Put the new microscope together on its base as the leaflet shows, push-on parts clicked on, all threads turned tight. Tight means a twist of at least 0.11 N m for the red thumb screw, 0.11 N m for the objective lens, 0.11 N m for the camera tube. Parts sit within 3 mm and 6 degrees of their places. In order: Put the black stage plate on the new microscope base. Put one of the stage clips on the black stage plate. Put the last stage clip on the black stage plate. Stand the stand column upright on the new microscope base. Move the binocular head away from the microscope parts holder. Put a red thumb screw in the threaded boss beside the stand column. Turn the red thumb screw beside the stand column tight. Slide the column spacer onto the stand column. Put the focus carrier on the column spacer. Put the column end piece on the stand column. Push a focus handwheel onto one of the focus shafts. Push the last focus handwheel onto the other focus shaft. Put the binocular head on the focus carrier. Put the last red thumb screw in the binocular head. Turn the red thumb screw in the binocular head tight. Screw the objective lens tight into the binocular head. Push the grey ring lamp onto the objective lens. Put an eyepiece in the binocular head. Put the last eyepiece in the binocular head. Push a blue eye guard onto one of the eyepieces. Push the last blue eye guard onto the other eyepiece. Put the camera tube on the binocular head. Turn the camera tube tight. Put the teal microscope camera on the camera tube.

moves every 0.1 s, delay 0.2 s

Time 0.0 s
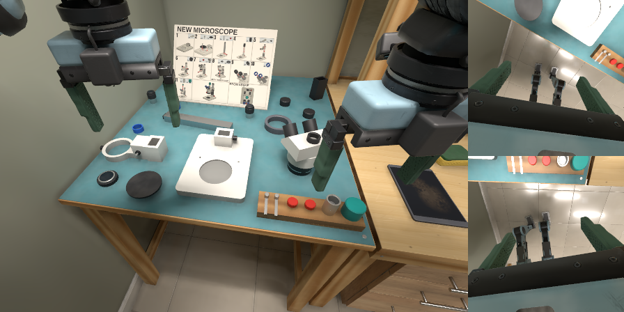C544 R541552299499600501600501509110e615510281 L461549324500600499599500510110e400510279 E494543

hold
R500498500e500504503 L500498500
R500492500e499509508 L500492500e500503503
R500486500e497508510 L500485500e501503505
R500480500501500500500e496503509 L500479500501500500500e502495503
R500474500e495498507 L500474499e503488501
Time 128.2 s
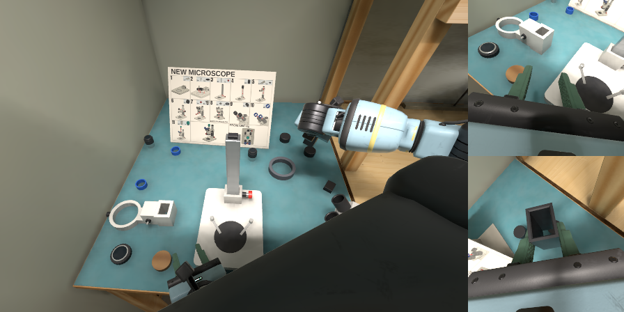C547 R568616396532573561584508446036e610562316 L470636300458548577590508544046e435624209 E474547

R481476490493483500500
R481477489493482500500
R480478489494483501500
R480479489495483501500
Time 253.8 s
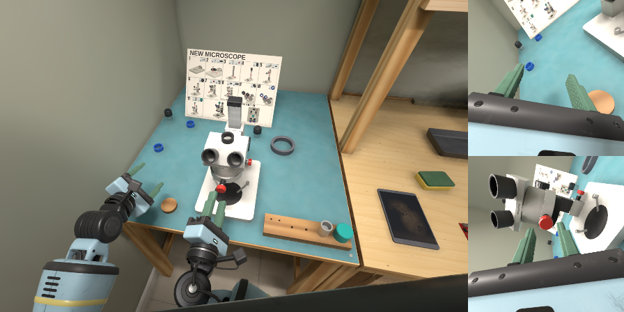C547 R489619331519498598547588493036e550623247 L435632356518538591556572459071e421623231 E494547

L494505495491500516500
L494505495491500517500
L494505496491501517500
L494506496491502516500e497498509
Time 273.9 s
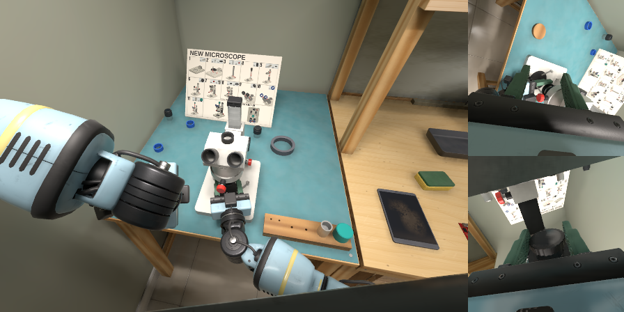C547 R493634359488497599401502488054e564619264 L464602321485582555492444582052e404522295 E494547

L518495508505491488500
L517494507505492488500
L517494507505492488500
L517495507504492488500
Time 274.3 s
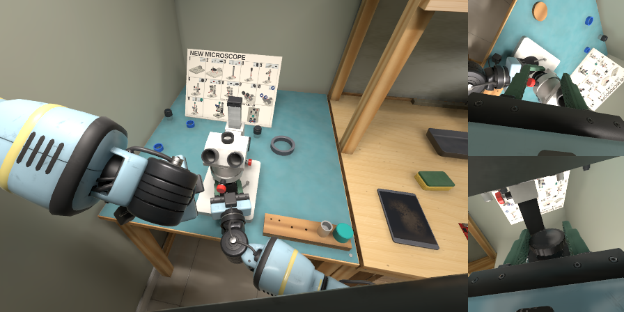C547 R493634359488497599401502488054e564619264 L472600325492580559471441576052e406525297 E494547

L518495507504492488500
L518495508504492488500
L517495508503493488500
L517494508503493488500
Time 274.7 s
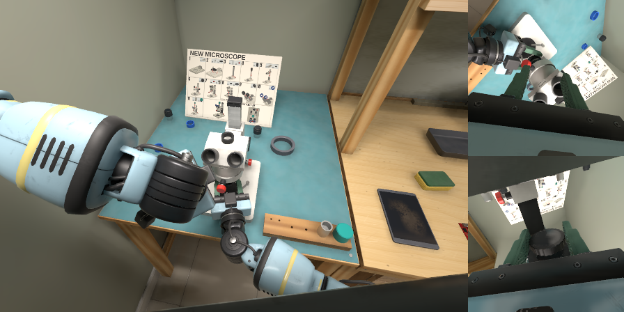C547 R493634359488497599401502488054e564619264 L481597328499577564449445566052e409529298 E494547

L518494507503493488500
L518494507503493487500
L517495507503492487500
L516495507503493487500
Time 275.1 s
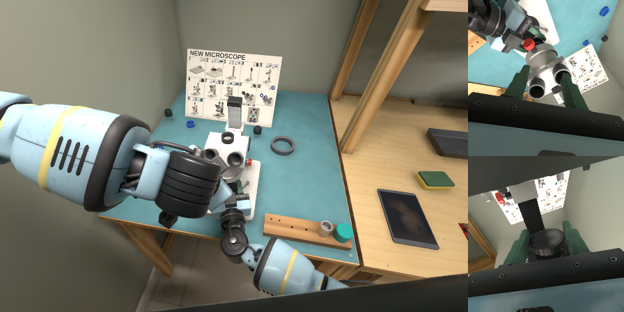C547 R494634359488497599401502488054e564619264 L488595331505574567435452558052e411533300 E494547

L517494507502493487500
L516495506502494489500
L514496505501495490500
L507498503501497494500
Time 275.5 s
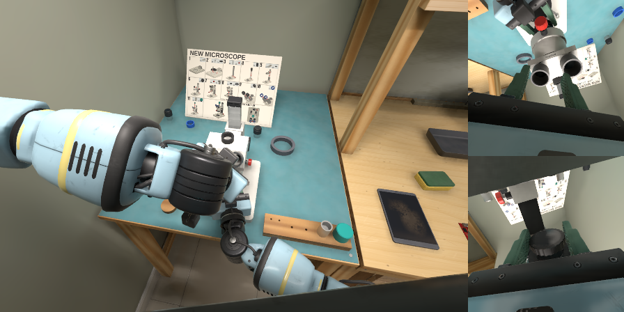C547 R494634359488497599401502488054e564619264 L495593334511570570420464548052e414537301 E494547

L502499501
hold
L500500500
R500499500 L500500501
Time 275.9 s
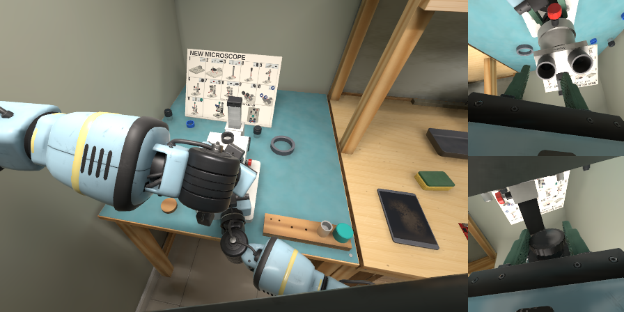C547 R493634359488497599401502488054e564619264 L498592335514568572416469545052e415539301 E494547

R500495500499500499500 L501503506
R501490500498500498500 L502506511500500501500
R501489500 L503509512
R501490499 L502509511
L501509510
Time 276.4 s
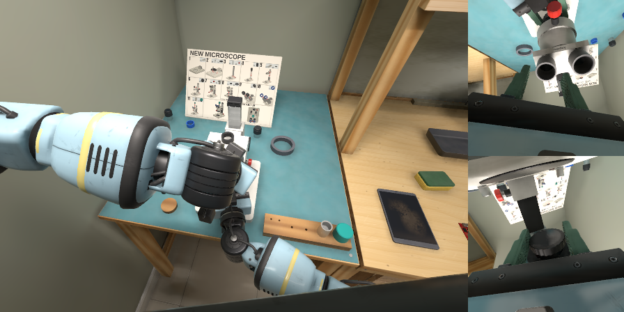C547 R494631359488499599401504488054e565619264 L499594338513568572416469545052e416540302 E494547

R499497499 L501507508
L501504504
hold
hold
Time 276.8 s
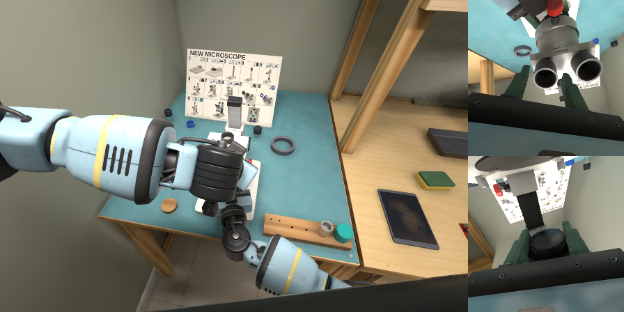C547 R494630359488500599401504488054e565619263 L499597342513568572416468545052e417542302 E494547

L500500499500500500495
hold
L500500500500500500495
L500500500500500500495
hold
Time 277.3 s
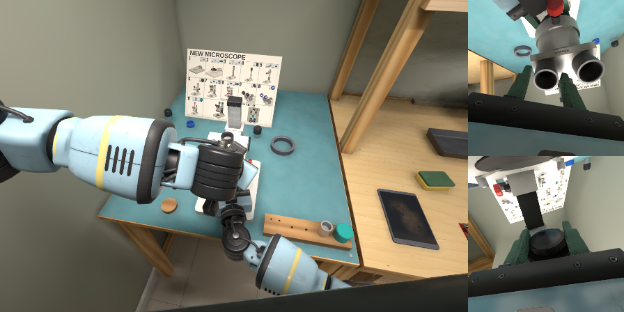C547 R494630359488500599401504488054e565619263 L499598342513568572417468545046e417542302 E494547

L500500499500500500495
hold
L500500499500500500495
hold
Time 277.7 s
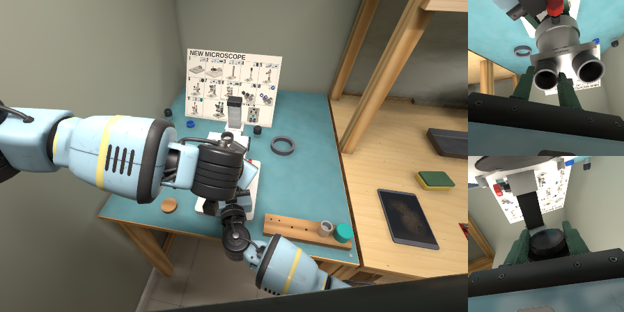C547 R494630359488500599401504488054e565619263 L499598342513568572417468545038e417542302 E494547

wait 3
R500498500
R500498500501499500500
R499499500501492500500
R498499500500484500500
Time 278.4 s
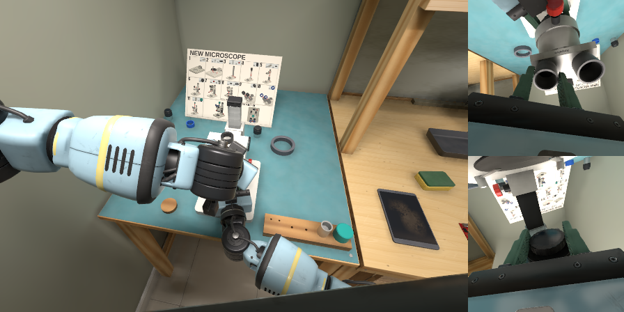C547 R494630359487499599401504487054e565619263 L499598342513568572417468545038e417542302 E494547

R499499499500481500500
R499499499500481500500
R498498499500481500500
R498498499500481500500e527486514
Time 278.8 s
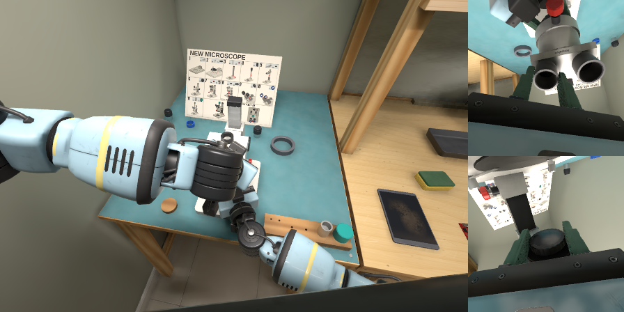C547 R493630359462500593408505462054e577616267 L499598342513568572416469545038e417542302 E494547

R498498499500481500500
R499498499500481500500
R499498499500482500500e518482518
R499498499500484500500
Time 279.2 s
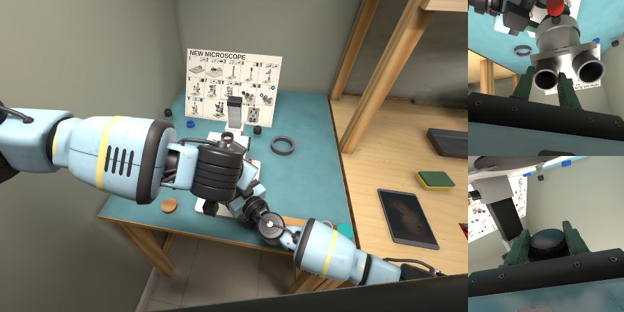C547 R492630358434501575425505434054e588610272 L499598342513568572416469545038e417542302 E494547

R500499499500489500500
R500499500500495500500
hold
hold
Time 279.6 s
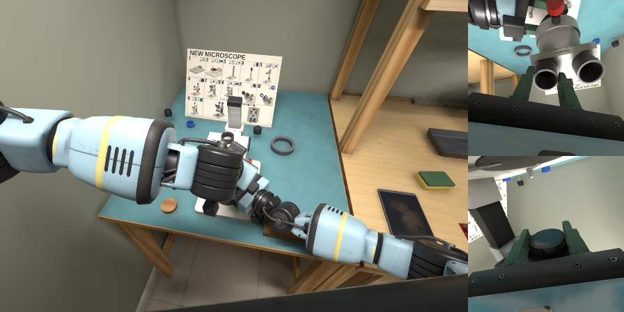C547 R492630358424501566435506425054e592603280 L499598342513568572416469545038e417542302 E494547

R500501500
R500504500
hold
hold
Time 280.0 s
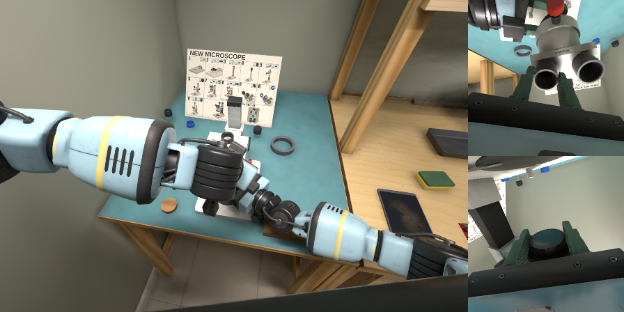C547 R491630358424501565435506425054e592603281 L499598343513568572416469545038e417542302 E494547

R500502500499500500510
R499500500499500500508
R494499501
R488500503
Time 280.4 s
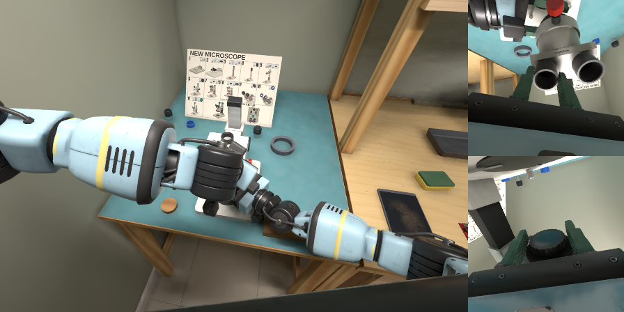C547 R491630358424501565435506425062e592603281 L499598342513568572416469545038e417542302 E494547

R485501508
R485500511
R493500511
R503500508
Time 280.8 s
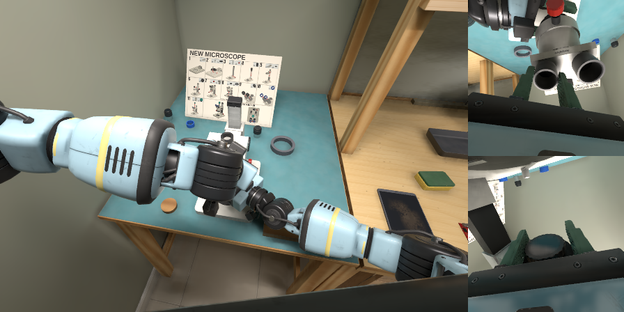C547 R486630362425501566434505425062e586603283 L499598342513568572416469545038e417542302 E494547

R512500500
R516500491
R518501487
R517500487
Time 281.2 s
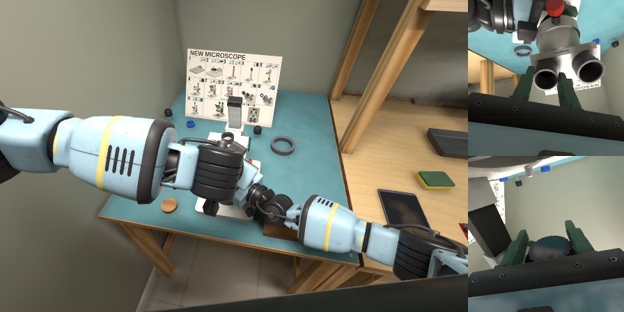C547 R489630362424501565435505424062e589602284 L499598342513568572416469545038e417542302 E494547

R508500488
R498500491
R489500500
R485500509
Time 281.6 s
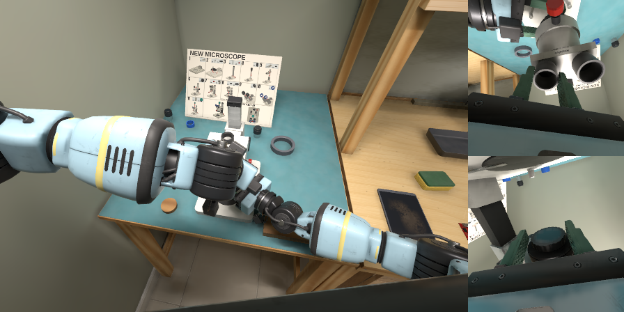C547 R492630357424501566435506425062e593603279 L499598342513568572416469545038e417542302 E494547

R482500513
R483500513
R492500511
R503500508500500500500
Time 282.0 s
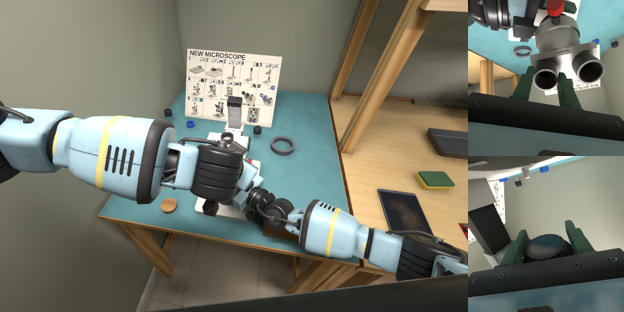C547 R486630362425501566434505425062e586603283 L499598342513569572416469545038e417542302 E494547

R512500500
R516500491
R518500487
R517500487
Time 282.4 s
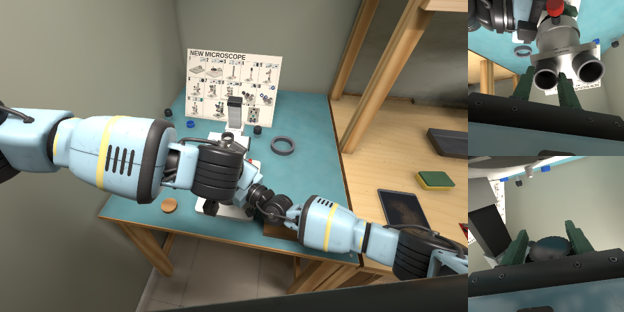C547 R490630361424501566435505425062e589602283 L499598342513568572416469545038e417542302 E494547

R508500488
R498500491
R489500500
R485500509
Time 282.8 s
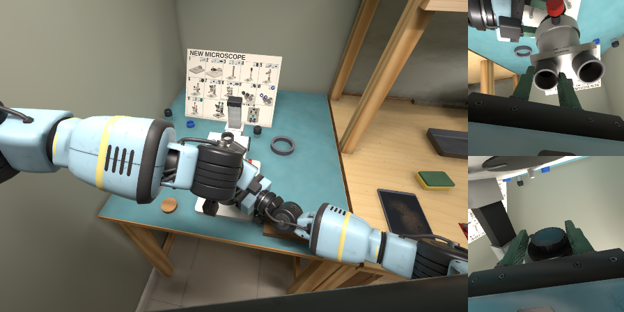C547 R492630357425501566434505425062e593603279 L499598342513569572416469545038e417542302 E494547

R482500513
R483500513
R492500511
R503500508
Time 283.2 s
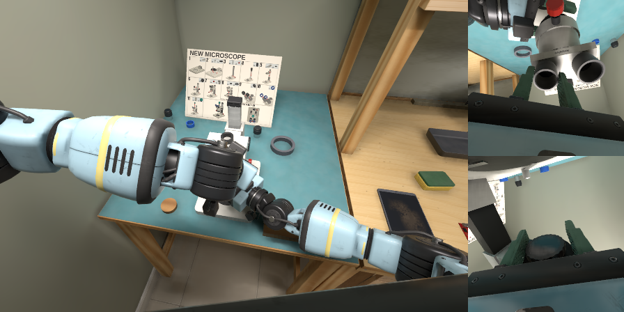C547 R486630362425501566434505425062e586603283 L499598342513569572416469545038e417542302 E494547

R512499500
R516500491
R518500487
R516500487
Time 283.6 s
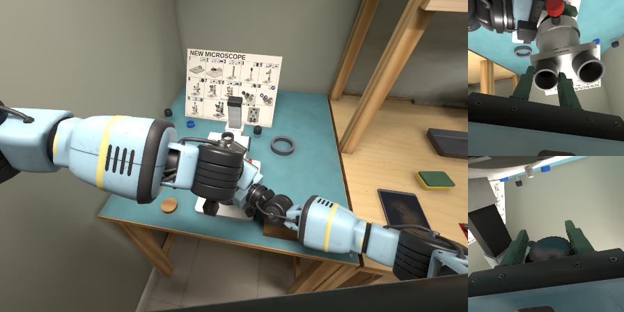C547 R489630362425501566435505425062e589602283 L499598342513569572416469545038e417542302 E494547

R508500489
R498500492
R489500499
R484500508
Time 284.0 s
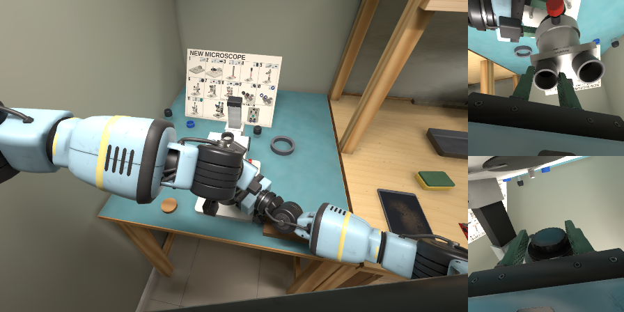C547 R492630357425501566434505425062e593603279 L499598342513569572416469545038e417542302 E494547

R482500513
R483500513
R493500511
R503500508
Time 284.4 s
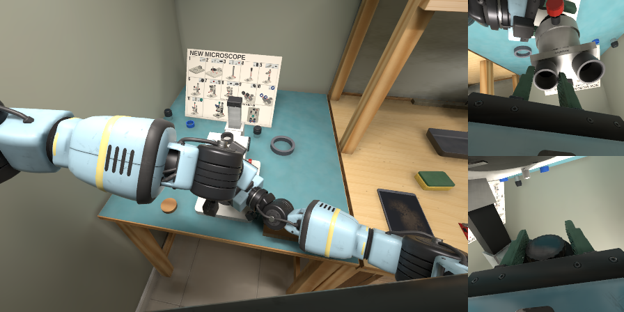C547 R486630362425501566434505425062e586603283 L499598342513569572416469545038e417542302 E494547

R511499500
R515500491
R518500487
R517500487
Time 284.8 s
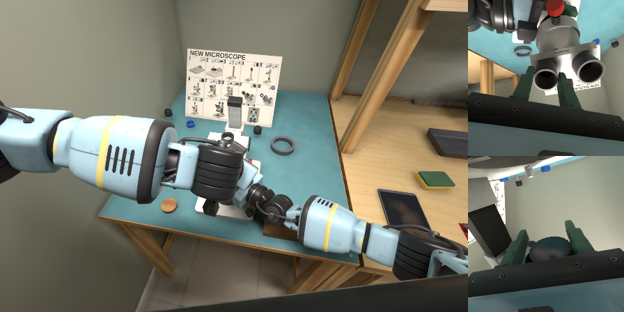C547 R489630362425501566435505425062e589602283 L499598342513569572416469545038e417542302 E494547

R508500489
R498500492
R489500499
R485500508
